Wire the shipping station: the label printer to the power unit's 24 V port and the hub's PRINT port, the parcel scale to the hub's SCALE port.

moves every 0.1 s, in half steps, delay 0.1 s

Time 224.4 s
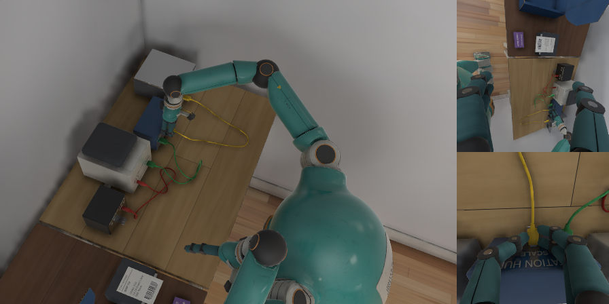C559 R475835472497600497469496405012t500486644i512515646m488515646e549765484 L513756325464593512412462530126t500575645i512426647m488426647e510740258

hold
R483500506
hold
hold
R495500502501500502500
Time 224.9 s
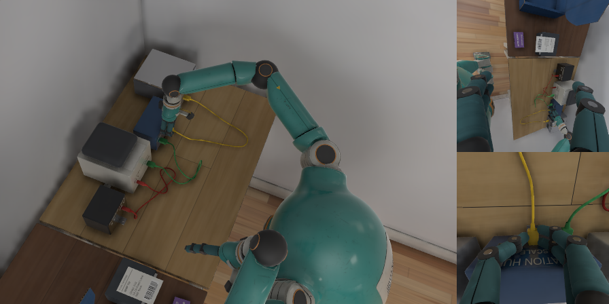C559 R474835472497600497470496405012t500486644i512515646m488515646e549766484 L513756325464593512412462530126t500575645i512426647m488426647e511740258

R502500499500500500500
R504500498
hold
Rt500518492i500485494m500485494
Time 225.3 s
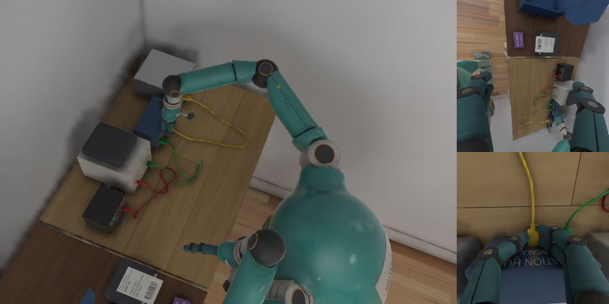C559 R475835472497600497470496405012t500486644i512515646m488514646e549765485 L512756325464593512412462530126t500575645i512426647m488426647e510740258

Rt500515493i500487495m500488495
Rt500512495i500489496m500490496
Rt500504499i500496499m500496499
Rt500499500i500501500m500501500
Rt500498500i500502500m500502500
Rt500497500i500503500m500503500
Rt500497500i500504500m500504500
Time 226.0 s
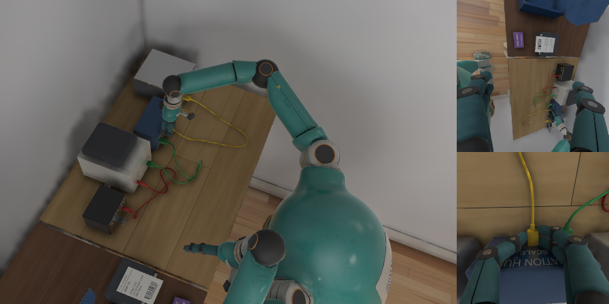C559 R475835472497600497470496405016t500483645i512517647m488516646e549765485 L513756325464593512412462530126t500575645i512426647m488426647e510740258

Rt500495500i500505500m500505500
hold
hold
hold
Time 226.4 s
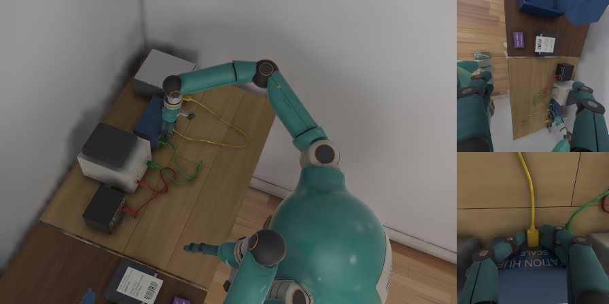C559 R475835472497600497470496405026t500478645i512522647m488521646e550765485 L513756325464593512412462530126t500575645i512426647m488426647e511740258

hold
Rt500499501
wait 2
R506484499t500492500i500509500m500509500
R515466495t500490500i500510500m500510500e515480504
R525450491m500509500e525470506
R534440487t500498500i500502500m500502500e530468508
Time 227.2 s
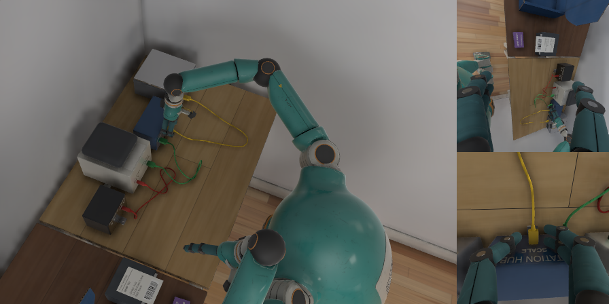C559 R476832472497600497470496405039t500471646i512528647m488527647e551763485 L512756325464593512412462530126t500575645i512426647m488426647e510740258

R545434484t500493500i500508500m500508500e541468512
R554432483t500488500i500512500m500512500e546472514
R559430480e550474515
R563430479e551474512
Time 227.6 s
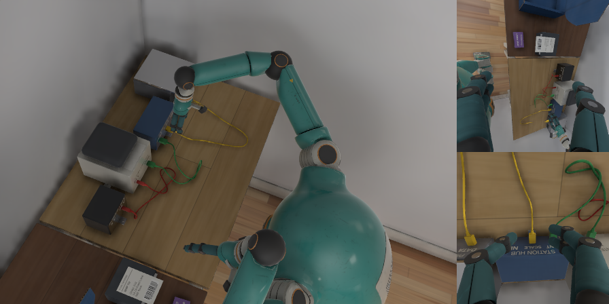C559 R486818468497600497470497405056t500463646i512536647m488536647e560757488 L513756325465593512412462530126t500575645i512426647m488426647e510740258

R565432478e551476510
R559438480e543484509
R545452484e533486505
R528470490
